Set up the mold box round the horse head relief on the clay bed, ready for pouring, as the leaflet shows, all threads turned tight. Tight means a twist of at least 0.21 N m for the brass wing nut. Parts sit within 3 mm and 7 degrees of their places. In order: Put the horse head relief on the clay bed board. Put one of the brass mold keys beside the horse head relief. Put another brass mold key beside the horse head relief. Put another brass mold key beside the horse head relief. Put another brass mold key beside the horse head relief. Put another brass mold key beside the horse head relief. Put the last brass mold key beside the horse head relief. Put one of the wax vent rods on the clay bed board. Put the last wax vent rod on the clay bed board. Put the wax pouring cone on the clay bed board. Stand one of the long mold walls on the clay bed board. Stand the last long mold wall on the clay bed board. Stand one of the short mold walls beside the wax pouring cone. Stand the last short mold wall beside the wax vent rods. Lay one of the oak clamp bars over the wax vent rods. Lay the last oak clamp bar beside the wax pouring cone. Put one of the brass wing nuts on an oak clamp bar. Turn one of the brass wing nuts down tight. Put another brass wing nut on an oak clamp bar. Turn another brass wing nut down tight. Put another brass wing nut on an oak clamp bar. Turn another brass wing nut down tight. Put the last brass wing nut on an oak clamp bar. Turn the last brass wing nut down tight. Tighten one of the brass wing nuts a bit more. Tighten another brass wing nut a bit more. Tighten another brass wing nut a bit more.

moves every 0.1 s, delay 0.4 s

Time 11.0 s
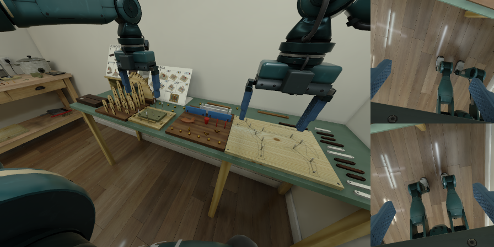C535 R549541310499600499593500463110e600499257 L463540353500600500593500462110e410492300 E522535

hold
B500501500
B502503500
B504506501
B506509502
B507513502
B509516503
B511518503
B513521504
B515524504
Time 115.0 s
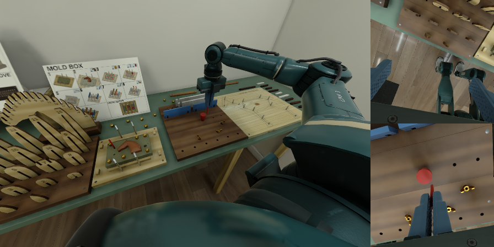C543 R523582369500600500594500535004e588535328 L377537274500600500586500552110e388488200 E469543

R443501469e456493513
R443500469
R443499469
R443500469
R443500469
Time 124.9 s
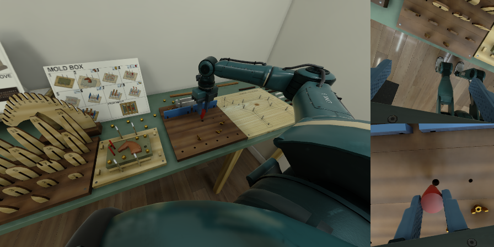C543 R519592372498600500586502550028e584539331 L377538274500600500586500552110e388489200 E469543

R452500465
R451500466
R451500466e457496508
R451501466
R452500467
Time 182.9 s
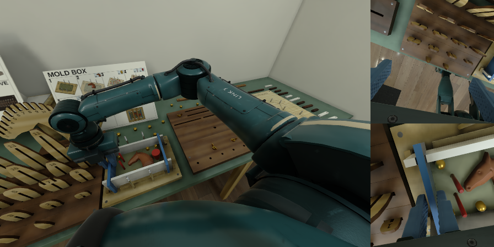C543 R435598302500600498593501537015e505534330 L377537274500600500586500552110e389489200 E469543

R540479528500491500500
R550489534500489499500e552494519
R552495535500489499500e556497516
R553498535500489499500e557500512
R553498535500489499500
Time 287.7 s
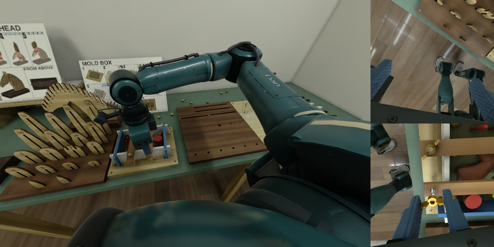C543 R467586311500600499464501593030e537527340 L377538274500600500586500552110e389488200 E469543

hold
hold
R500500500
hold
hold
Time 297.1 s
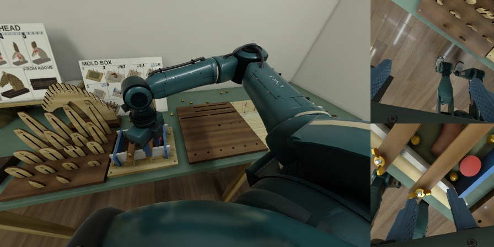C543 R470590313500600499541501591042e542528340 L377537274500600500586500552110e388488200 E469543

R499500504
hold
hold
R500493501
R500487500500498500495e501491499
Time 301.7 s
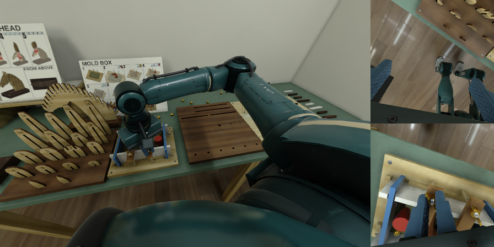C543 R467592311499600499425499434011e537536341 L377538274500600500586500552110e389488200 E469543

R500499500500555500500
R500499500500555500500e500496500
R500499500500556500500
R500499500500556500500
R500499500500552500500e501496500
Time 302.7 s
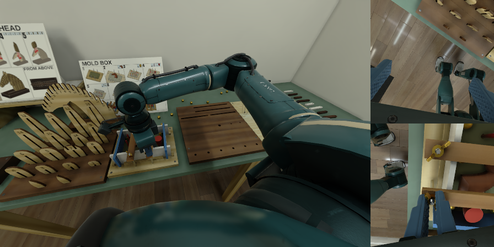C543 R467591311499600499458501591011e537533340 L377538274500600500585500552110e389488200 E469543

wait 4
R500498500500517500500
R500498500499534500500
R500498500500542500500
R500498500500540500500
R500498500500526500500
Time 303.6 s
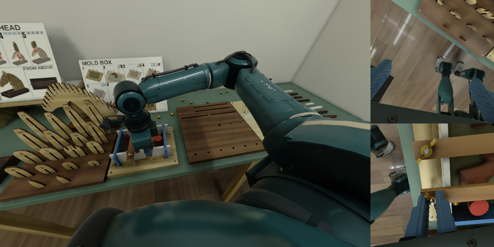C543 R467591311499600499469501595011e537533340 L377537274500600500586500552110e389488200 E469543

hold
hold
hold
hold
hold
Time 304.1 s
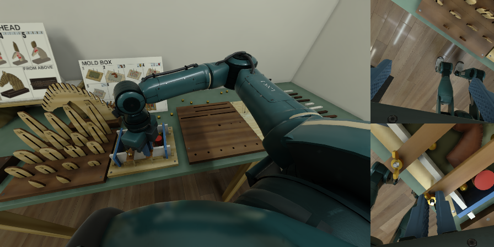C543 R467591311500600499528501596011e537533340 L377537274500600500586500552110e389488200 E469543

hold
R500497499
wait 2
R500497499500519500500e501494500
R500497499500538500500
R500497499500547500500
R500497499500548500500
R500497499500548500500e501495500
R500497499500546501500
R500497499500530501500
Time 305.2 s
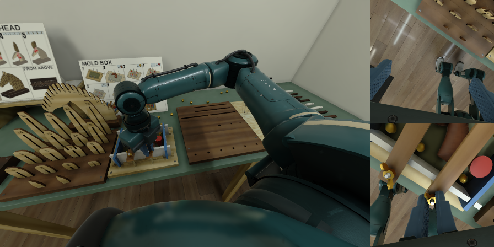C543 R467591311500600499559501580011e537532340 L377537274500600500586500552110e389488200 E469543

hold
hold
hold
R500497499499512500500
R500497499499521500500
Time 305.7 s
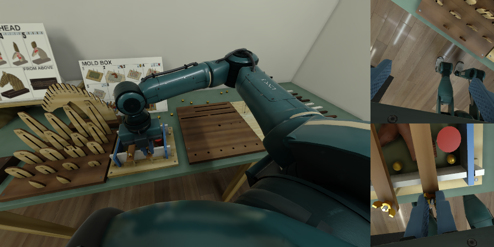C543 R467592311500600499597501525012e537531340 L377538274500600500586500552110e389488200 E469543

R500497499500516500500
R500497499500507500500
hold
hold
R500497499500512500500e502495500
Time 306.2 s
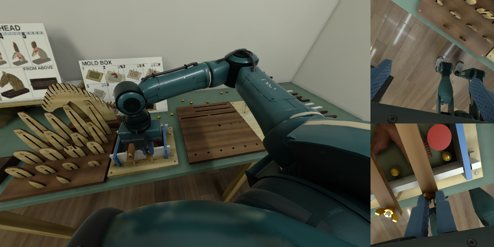C543 R467592311500600499599501511012e537531340 L377538274500600500586500552110e389488200 E469543

R500497499500521500500
R500497499500517500500
hold
hold
R500497499500512501500
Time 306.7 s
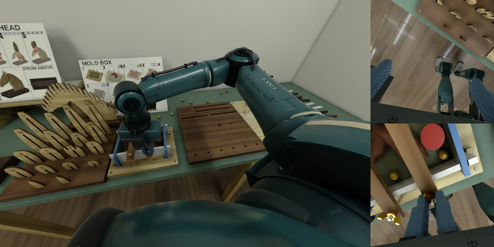C543 R467591311500600499600500497012e537530340 L377537274500600500586500552110e389488200 E469543

R500497499500521501500
R500497499500517500500
hold
hold
R500497499500513500500
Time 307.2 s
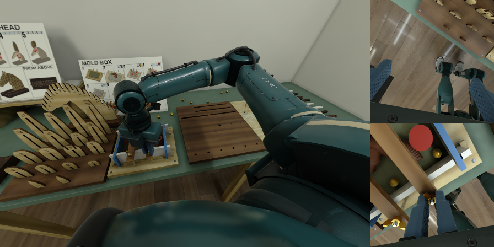C543 R467591311499600499598500478012e537530340 L377537274500600500586500552110e389488200 E469543

R500497499500522500500
R500497499500518500500
hold
hold
R500497499500502500526
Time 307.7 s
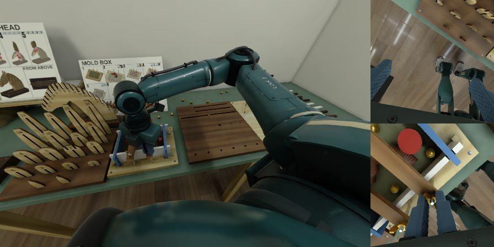C543 R467591311500600499592500460012e537530340 L377537274500600500586500552110e389488200 E469543

hold
hold
hold
hold
hold
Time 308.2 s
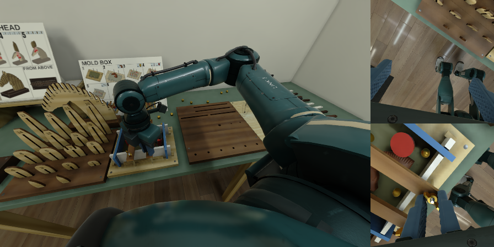C543 R467591311500600499587500451017e537530340 L377537274500600500586500552110e389488200 E469543

R500499500
R500494500
R500487500500499500500e501491499
R499477500500492500500e501485498
R498472500500483500500
R496480500500471500500
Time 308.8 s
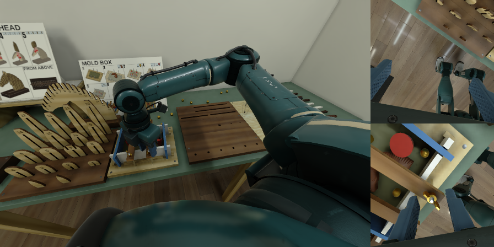C543 R467590311500600499587500450038e537529340 L377537274500600500586500552110e389488200 E469543

R495493500500462499500
R495500499500457499500
R495500499500456499500
R495500499500456499500
R494500499500457500500
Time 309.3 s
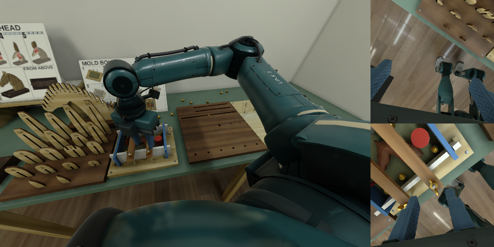C543 R466580311499600499596500472038e537524339 L377537274500600500586500552110e389488200 E469543

R494500499500457500500e494500499
R494500499500456499500
R494500499500456499500
R495500499500457499500
R495500499500457500500
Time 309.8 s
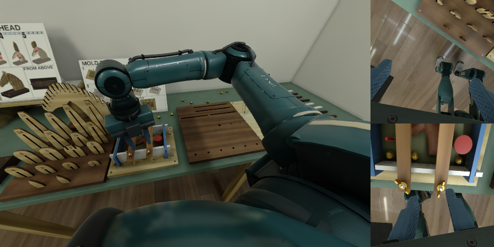C543 R463580310501600500584500555038e533527339 L377537274500600500586500552110e389488200 E469543

R494500499500456500500
R494500499500456500500
R494500499500457500500e495501499
R495500500500457500500e496500499
R495500500500456499500
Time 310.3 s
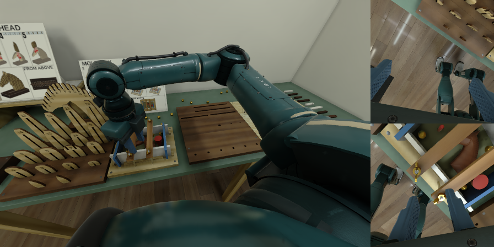C543 R460580310501600501520499598038e530529339 L377537274500600500586500552110e389488200 E469543

R494500499500456499500
R494500498500456500500
R495500499500457500500
R495500499500456500500
R494500499499456500500e496502499
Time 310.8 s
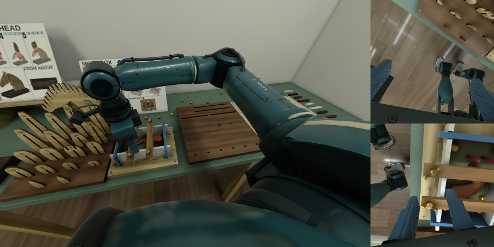C543 R458580310500600501451499587038e527530338 L377538274500600500586500552110e389488200 E469543

R494500499499457499500e496500499
R494500499500457499500e493501498
R495500499500457500500e496502499
R495500498500457500500
R495502499500460500500
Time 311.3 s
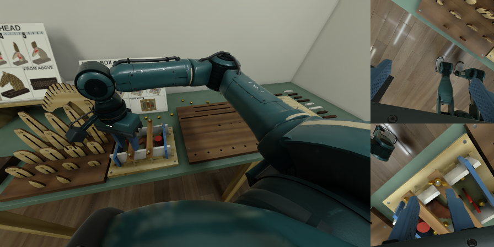C543 R454580309499600500402499518038e525533338 L377538274500600500586500552110e389488200 E469543

R496510499500471500500
R498517500499483500500
R499513500500492500500
R500505500500498500500
hold
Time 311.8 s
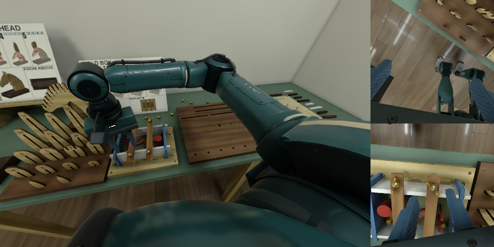C543 R451581308499600499416499446038e522534337 L377538274500600500586500552110e389488200 E469543

hold
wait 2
R500501500
R500502501
hold
hold
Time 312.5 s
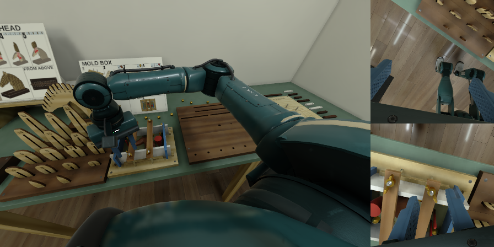C543 R451585308499600499421498438038e521537337 L377538274500600500586500552110e389488200 E469543

hold
R500505499
R500511499500499500500
R500513499
R500512500500499500500
R501508500
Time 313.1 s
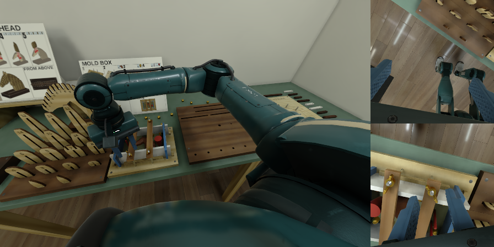C543 R451586308499600499421498438038e522537337 L377538274500600500586500552110e389488200 E469543

hold
hold
R500500500500500500470
hold
hold
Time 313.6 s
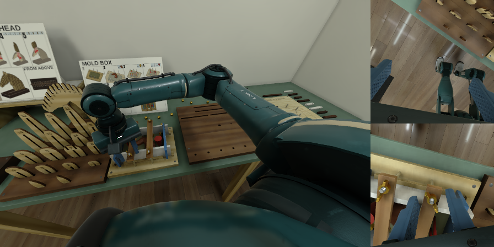C543 R451591308499600499422499437038e522540337 L377538274500600500586500552110e389488200 E469543

hold
hold
hold
R499500500500503500500
R499500500500522500496
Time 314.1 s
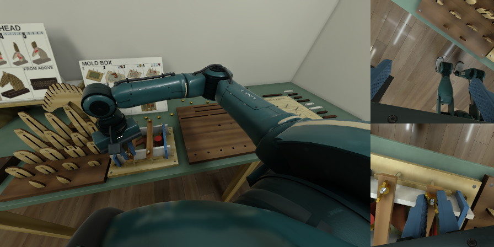C543 R451591308499600499422499437012e522540337 L377538274500600500586500552110e389488200 E469543

R499500500500542500500e499497500
R499500500500553500500
R499500500500555500500
R500500500500556500500
R499500500500556500500e499497500
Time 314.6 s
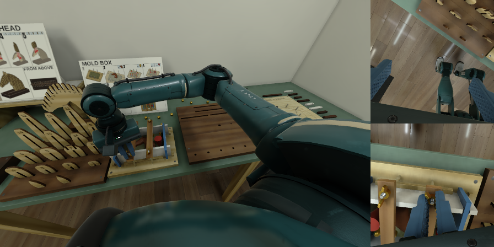C543 R451591308499600499411499455011e522540337 L377538274500600500586500552110e389488200 E469543

R499500500500555500500
R499499500501555500500
R499499500501555500500
R500499500500555501500
R499499500500556501500e501498501
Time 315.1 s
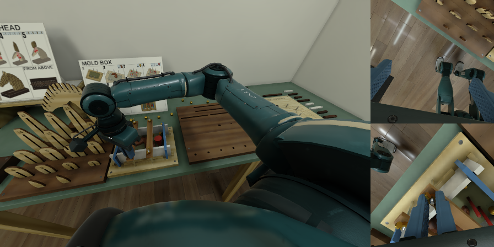C543 R451591308500600499409500542011e521539337 L377537274500600500586500552110e389488200 E469543

R499499500500556500500
R499499500500556500500
R500499500500555501500
R500499500500555501500e501498501
R500499500500555500500
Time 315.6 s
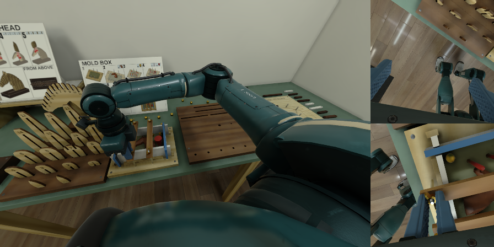C543 R451591308500600499496501600011e521539337 L377537274500600500586500552110e389488200 E469543

R499499500500555500500
R499499500500556500500
R499499500500556500500e500498501
R500499500500556501500
R500499500501556501500
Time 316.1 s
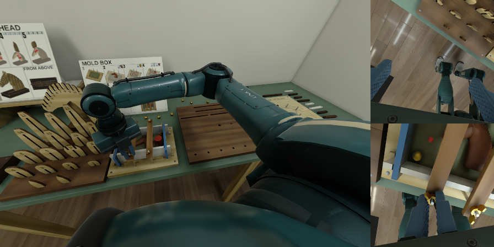C543 R451591308500600499581501558011e522539337 L377537274500600500586500552110e389488200 E469543

R499499500501554500500e500498501
R499499500500535500500
R499499500500515500500
hold
hold
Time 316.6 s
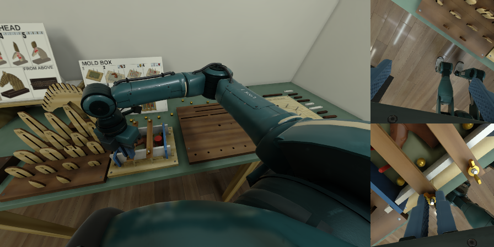C543 R451591308500600499594500465012e522539337 L377537274500600500586500552110e389488200 E469543

R499499500500518501500
R499499500500530501500
R499499500500525500500
hold
hold
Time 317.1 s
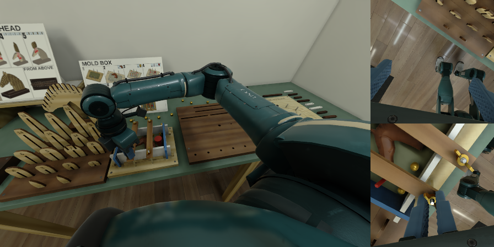C543 R451592308500600499584499445012e521539337 L377538274500600500586500552110e389489200 E469543

hold
R499499500500503500526
hold
hold
hold
hold
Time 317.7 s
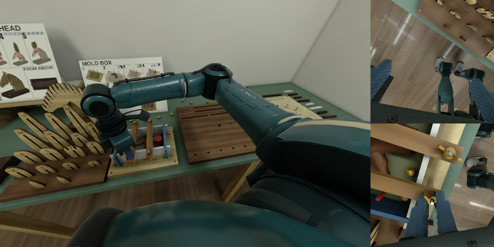C543 R451592308500600499567499426012e521539337 L377538274500600500586500552110e388489200 E469543

hold
R501497500
R501491500
R500479501500496500500
R499466503500490500500e500479499
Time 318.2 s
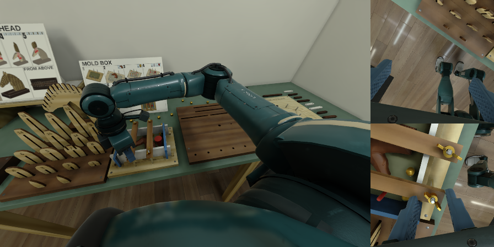C543 R451591308500600499565499424038e521539337 L377538274500600500586500552110e389488200 E469543

R498467507500479500500
R498480512500466500500
R497494515500458499500
R497499516500455499500
R497500515500454499500
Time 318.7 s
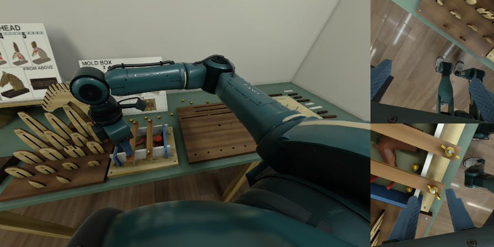C543 R451580309500600499572499431038e521534337 L377537274500600500586500552110e389488200 E469543

R498500516500454499500
R498501516500455499500
R497501516500455500500e500498500
R497500516500454500500
R497499516500454500500
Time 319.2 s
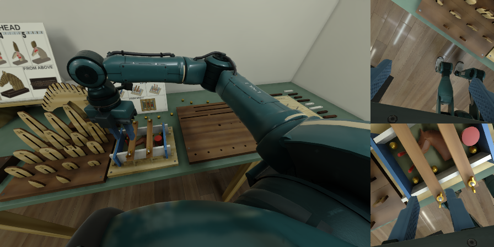C543 R450577316500600499600500493038e522533337 L377537274500600500586500552110e389488200 E469543

R497500515500454499500
R497500515500455499500
R497500515500455500500
R497500515500454500500
R497500516500454500500e501498500
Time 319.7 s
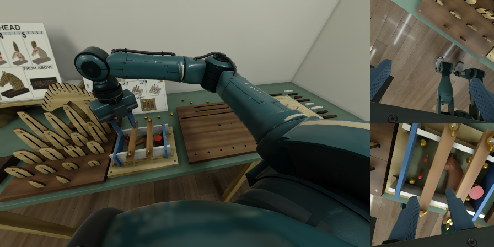C543 R448577325500600500567500574038e522533337 L377537274500600500586500552110e389488200 E469543

R496500516500454500500e499496499
R497500516500454500500
R497500515500454499500
R497499515500454500500
R497500515500455500500
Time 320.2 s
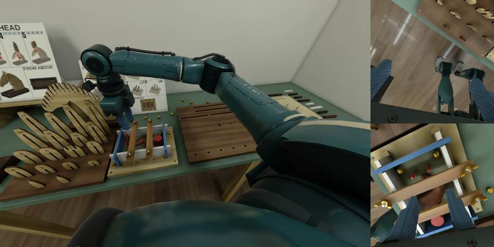C543 R446578333500600500491500600038e521534337 L377537274500600500586500552110e389488200 E469543

R497500515499455500500e497497499
R497500515499454499500
R497502515500455499500
R498506514500458500500
R498512511500468500500
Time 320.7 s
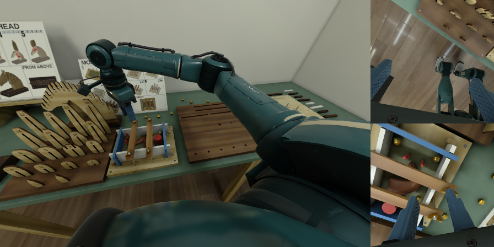C543 R445576341499600500421499561038e520533337 L377536274500600500586500552110e389488200 E469543

R499521507500481500500
R499521502500491500500
R500512501
hold
hold
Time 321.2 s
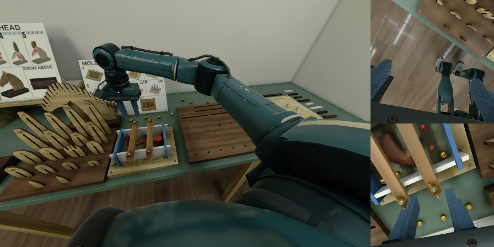C543 R444580348499600499400499499038e518535336 L377537274500600500586500552110e389488200 E469543

hold
R499506500
R499511500
R499514500
R499512501
R500508501
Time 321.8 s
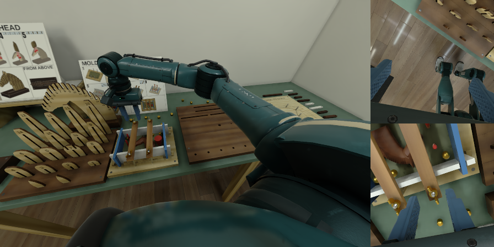C543 R443585348500600499400499491038e518538336 L377537274500600500586500552110e389488200 E469543

R500503500
hold
R500500500500500500470
hold
hold
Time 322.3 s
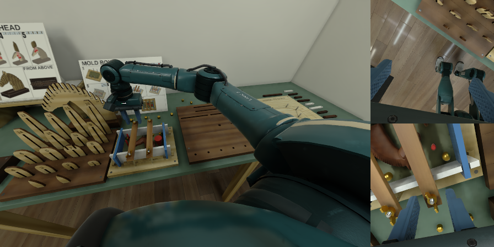C543 R443591349500600499400499492038e518541336 L377537274500600500586500552110e389488200 E469543

hold
hold
hold
R500500500500503500500
R500500500500521500496e502498500
